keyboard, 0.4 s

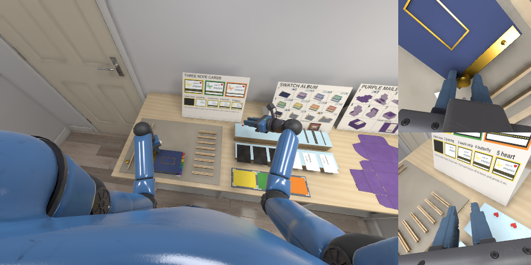R 267 646 488, -57 58 59, 76 10 64, 22. L -256 780 372, 0 100 0, -91 0 -42, 27. Base. Head 11 57. Camera 843, 0 84 54, 100 0 0

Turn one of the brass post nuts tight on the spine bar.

L> q23
